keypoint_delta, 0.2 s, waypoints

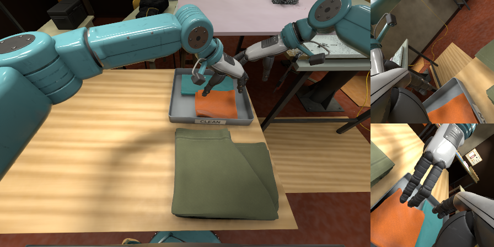R 214 318 425, -1 99 16, -98 -4 22, 96, tips 15 -13 123, 21 106 124, 4 106 125. L 121 325 354, 0 99 16, -99 3 -15, 96, tips 15 12 123, 21 -105 124, 4 -106 125. Base. Head 0 55. Camera 1210, 0 82 57, 100 0 0

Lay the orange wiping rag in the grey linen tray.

R507484488498501483504500506t500500500i500500500m500500500 L471484497503503483498499506t500500500i500500500m500500500 B500500500 E500500
